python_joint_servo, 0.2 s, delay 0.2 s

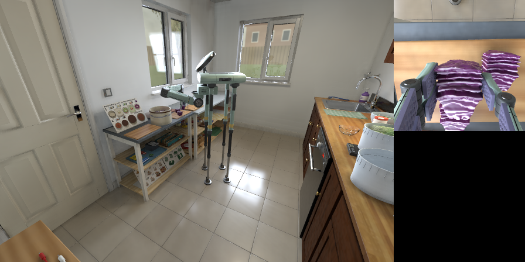R joints -8 107 79 128 65 88 -85, 394 -302 893, -7 4 -100, 59 81 -1, 52. Torso joints 605. Base. Camera 383 1782 1467, -7 -91 -41, -100 8 -1
arm.servo_j([-0.141, 1.876, 1.374, 2.228, 1.127, 1.534, -1.481])
arm.gripper.move(0.052)
torso.move(0.605)
base.move(0.000, 0.000, 0.000)

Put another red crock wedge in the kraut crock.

arm.servo_j([-0.351, 1.843, 1.173, 2.174, 1.041, 1.778, -0.944])
arm.gripper.move(0.040)
torso.move(0.604)
